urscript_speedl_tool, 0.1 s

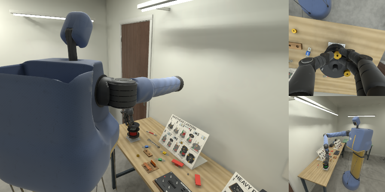R -123 750 1392, 1 100 2, -59 -1 80, 13, tips 0 -20 176, 15 15 177, -15 16 178. Base. Camera 1780, 1 32 95, 100 -3 0

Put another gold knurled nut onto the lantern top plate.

speedl(in_tool([0.003, -0.002, 0.000, 0.05, -0.05, 1.74]), a=5)
rq_move(255)
set_thumb([0.000, 0.000, 0.000])
set_index([0.000, 0.000, 0.000])
set_middle([0.000, 0.000, 0.000])
set_base([0.000, 0.000, 0.00])
